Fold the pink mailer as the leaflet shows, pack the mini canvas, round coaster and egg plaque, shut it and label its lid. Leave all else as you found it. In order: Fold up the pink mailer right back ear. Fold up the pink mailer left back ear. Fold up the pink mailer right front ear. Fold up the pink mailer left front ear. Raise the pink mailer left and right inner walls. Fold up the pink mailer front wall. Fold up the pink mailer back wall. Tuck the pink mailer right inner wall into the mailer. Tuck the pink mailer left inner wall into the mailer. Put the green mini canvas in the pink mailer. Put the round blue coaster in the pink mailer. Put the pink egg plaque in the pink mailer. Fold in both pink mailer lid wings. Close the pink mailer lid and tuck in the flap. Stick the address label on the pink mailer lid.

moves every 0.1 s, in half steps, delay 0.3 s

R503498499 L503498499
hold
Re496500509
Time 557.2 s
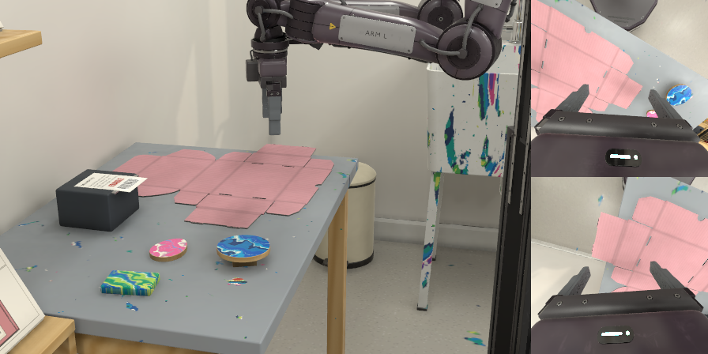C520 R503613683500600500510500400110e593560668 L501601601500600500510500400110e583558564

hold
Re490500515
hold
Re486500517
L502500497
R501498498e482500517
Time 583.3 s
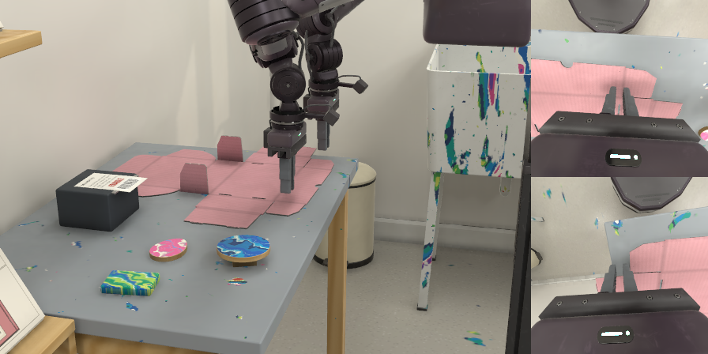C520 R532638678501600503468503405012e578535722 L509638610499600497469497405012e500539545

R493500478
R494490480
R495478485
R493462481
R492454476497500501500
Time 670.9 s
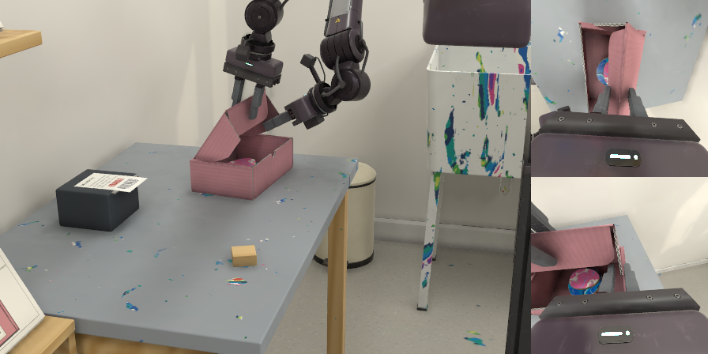C520 R500618664420549535541501591016e551526703 L487607643478597510411476540031e500502572

R530490520490500475500
R517496540486498474500
R505494554488500475500
R479488561487496472500 L506510494501500506500
R445482566481488466500 L513518492508500517500
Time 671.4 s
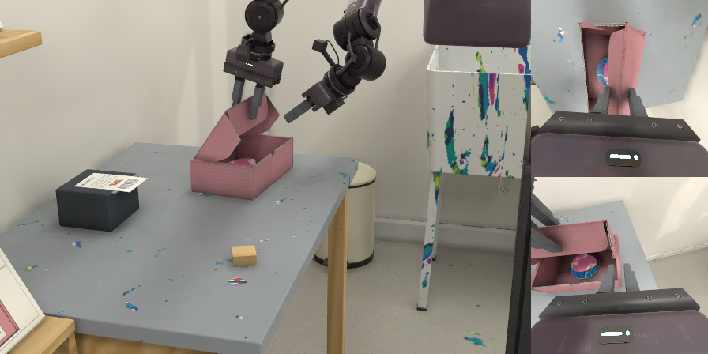C520 R511614664430564532542500591016e568535716 L487607643478597510411476540031e500502572

R422474564476486463508 L517526489511500527500e499508502
R429472554472492463500 L517528489514500530500e502508511
R443474544470498461520 L514528490514500530500e501520513
R453478536470504461500 L514530490512500529500e502530518
R467482521476506470500 L513530492512500529500e507530529
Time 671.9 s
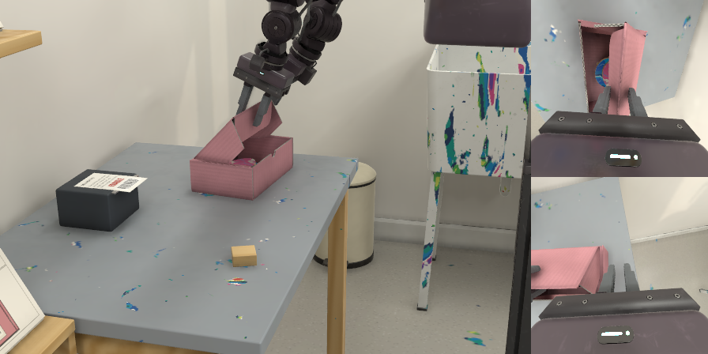C520 R499609681451586514535505594016e580524725 L489610642464592516416461538031e500503572

R487490506 L511530490515500529500e504540527
L510530492514502530500e503558517
R503498495500500500500 L510530492514500530500e503570514
L513520492506500513509e503540507
L518504488490500479500e492486483
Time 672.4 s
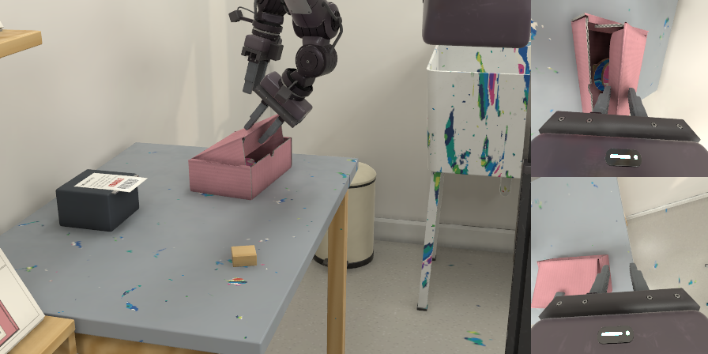C520 R490605689474597497540513591036e573519722 L492618641440575527431434531031e501510578

L520496487479500455521e485462464
L520496487476500446500e486464462
L522500488475500443531
L518500490476500446500
L517504492480500454514
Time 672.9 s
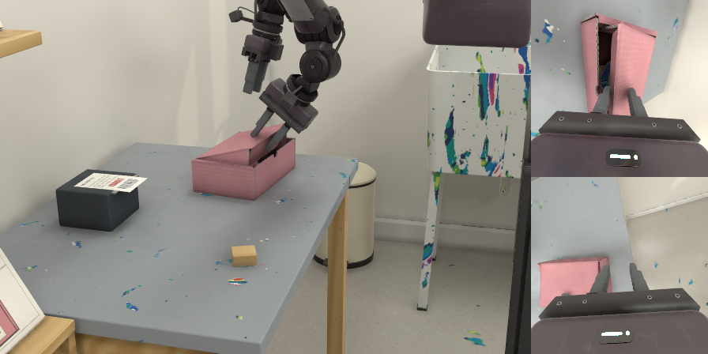C520 R490605688474597497540514591036e573519722 L496621639449583522424444534033e500515576

L515508491484500463500
L513516492488500475500
L509522494
L506526494499500497500
L505526496
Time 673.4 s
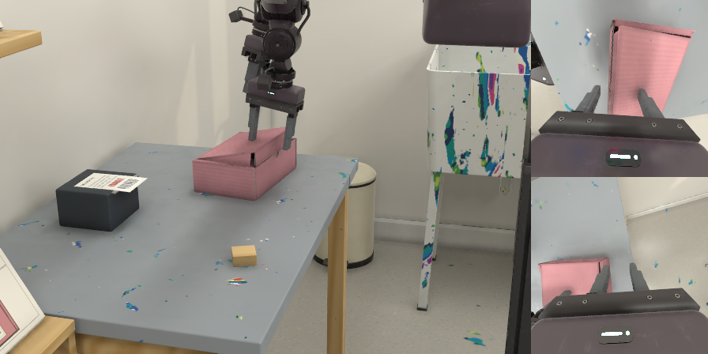C520 R490605688474597497540514591036e573519722 L500621637489599505410488541068e499513571

L503520495
hold
hold
hold
hold
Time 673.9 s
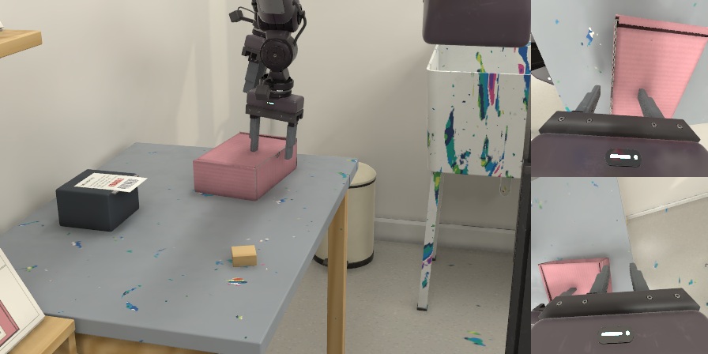C520 R490605688474597497540513591036e573519722 L501627637491600504409491541068e499517572

hold
R503496495
hold
R501496496
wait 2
R502498497 L502496494500500500497
Re495504497 L503454485502500501500e495468485
L496414473506502506485e491440456
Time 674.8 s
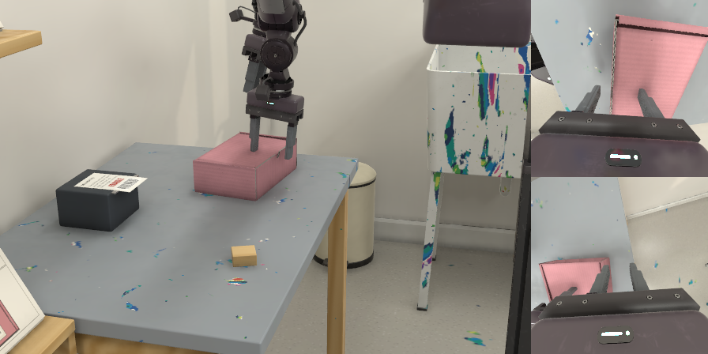C520 R490605688474597497540513591036e573519722 L501627637491600504409490541068e499517572

L472422441516508520500e486442407
L449454409525514531487e489460359
R501496496 L438468397530516534500e503476335
L436474396530516534492e525490323
L435482405531516537500e549510319
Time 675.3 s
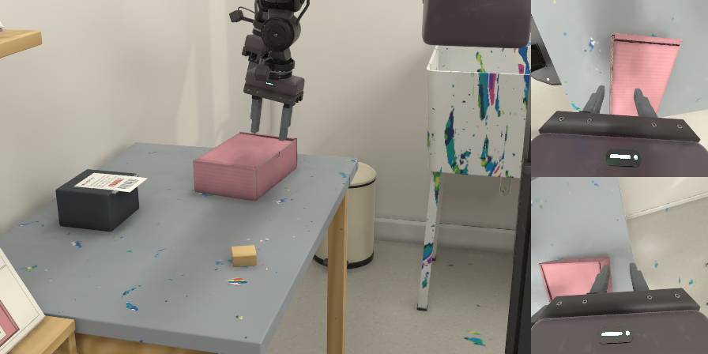C520 R490605688474597497540514591036e573520722 L498614631485598510412482543053e497507561

L437488413531514537497e569524332
L434498421532514535500e582550353
L431506431534516536500e584570378
Re496498495 L425516429533516541500e574574417
L417524426534518544500e550570456
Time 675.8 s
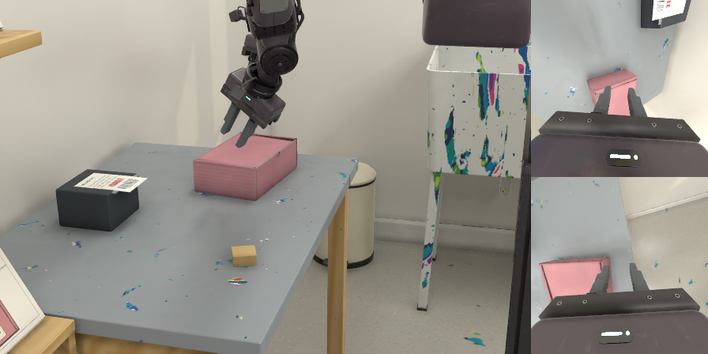C520 R490605688474597497540513591036e573520722 L481608604458581541431442544030e506506513

L418528427534518544500
L426524437533516541500
L432520446531516537500
L444524461525514531500e477586550
L455526480521510523500e490594551
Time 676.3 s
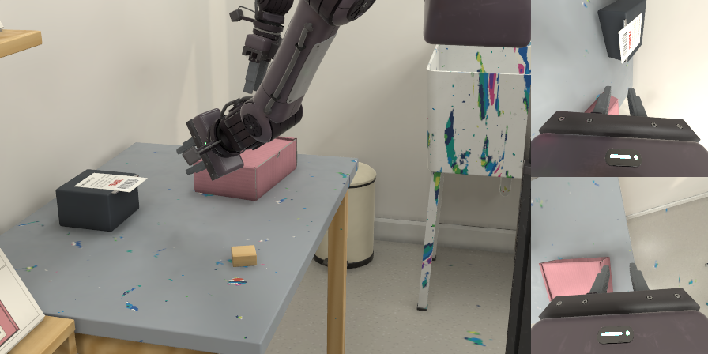C520 R490605687474597497540513591036e573520722 L459613584443545568464411529030e523524493

L458528491517508518500e502602556
L464526493513506516500e513596556
L483516493e509558537
hold
hold
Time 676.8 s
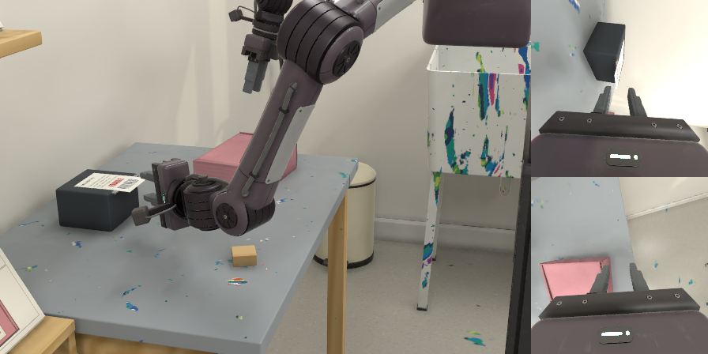C520 R490605687474597497540513591036e573520722 L444620574444513582492401510030e519546506

L502498501
hold
L496498509500500500495
L483502530
L473504545499500502486
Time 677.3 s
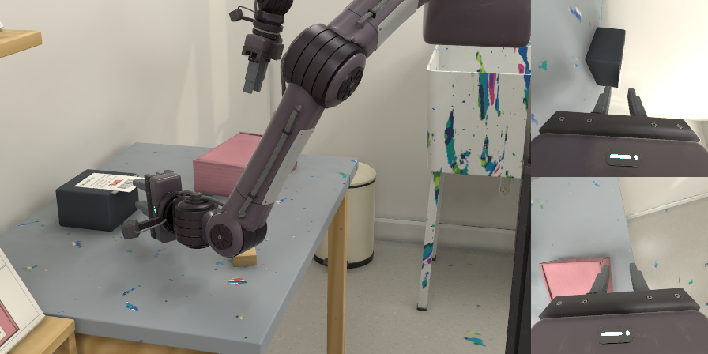C520 R490605688474597497540513591036e573520722 L441623573445509583495400507030e520553510

L476502544
L482498531500498500500
L493498514
hold
hold
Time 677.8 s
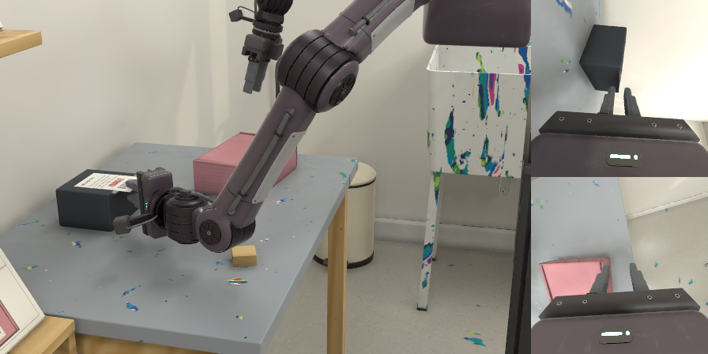C520 R490605688474597497540513591036e573520722 L436624581445509583496400507016e518556516

L503498499500500500484
hold
hold
hold
hold
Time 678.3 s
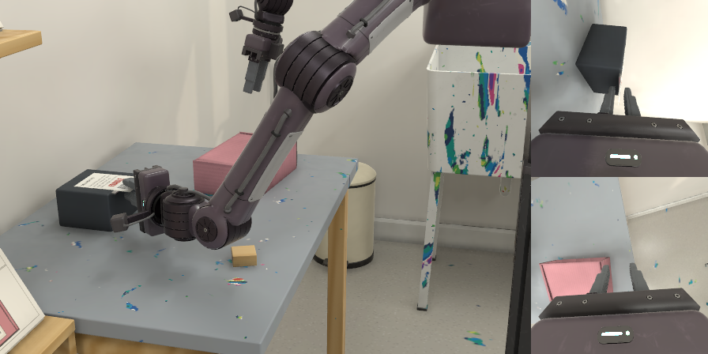C520 R490605688474597497540513591036e573520722 L435624583444509583495400507016e518557517

hold
hold
hold
L508480498
L517458499
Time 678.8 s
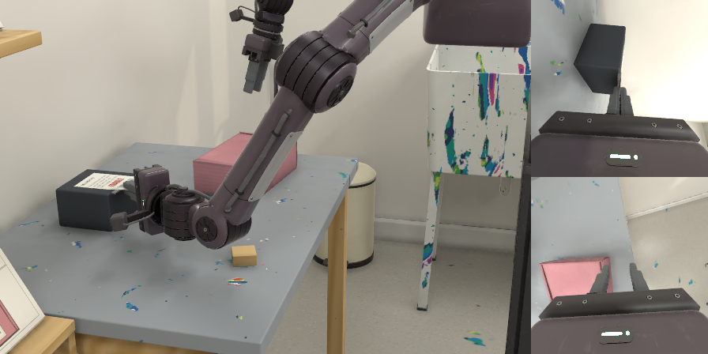C520 R490605688474597497540513591036e573520722 L435623583444508583496400507000e518557517

L545442508498502499500
L568436523500504500500
L584456548500504500500
L592484572500506500500e496484495
L594498583500508500500e491502511
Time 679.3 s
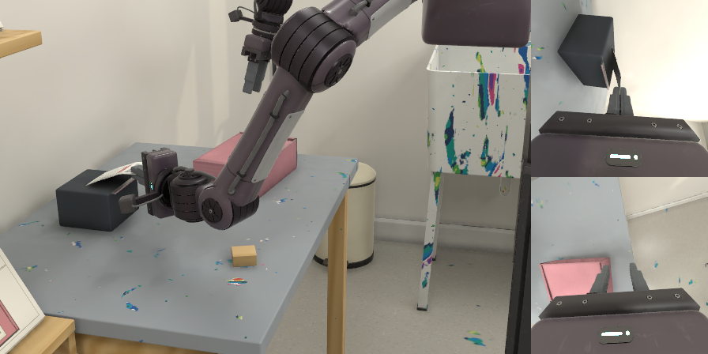C520 R490605687474597497540513591036e573520722 L441614584445509583495400507000e517547509

L592500582500508500500e493512514
L593498580500506500500e492516519
R500498493 L594496579502506501500e491520525
R489500462504502498500 L595498577502508501500e490526529
R477504430509502494500 L593500577500508500500e493530533
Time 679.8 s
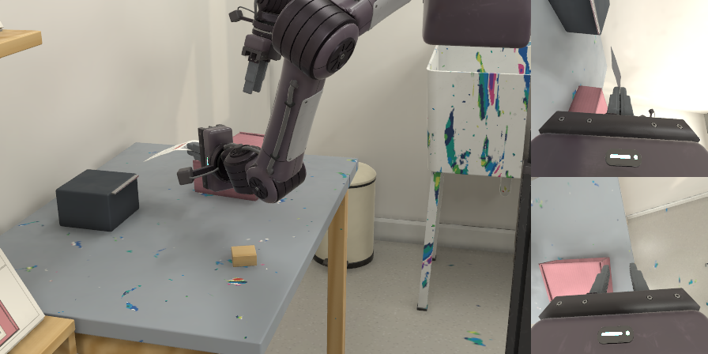C520 R490605688474597497540513591036e573520722 L465611604449509586495400508000e517542505

R468506414512502493500 L590498578500506500500e491532539
R467506412510500495500 L587500576500506500500
R469506415510500495500 L568504575500506500500
R475504421509502494500 L545506570500506500500
R487502451 L522504543500502500500
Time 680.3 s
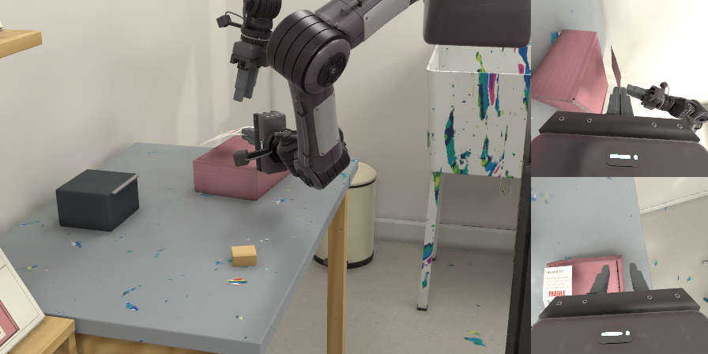C520 R484606673478598503541506591036e560521713 L491611626454509589496400508000e515549513

R497500483 L507502514500500500500
R502498501
hold
hold
hold
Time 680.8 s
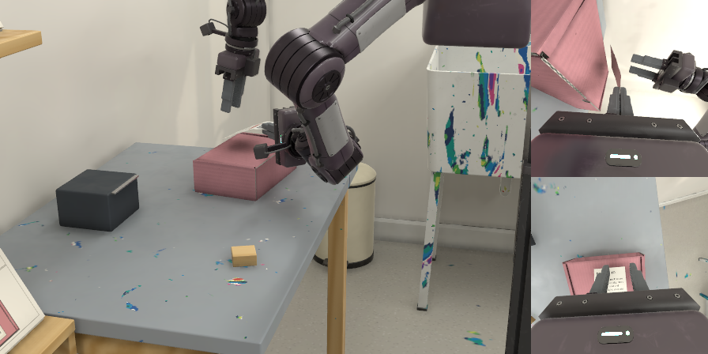C520 R479607659481598508542500591036e547522699 L498612637457509590496400508000e515556522

R503498502
hold
R503498502
hold
hold
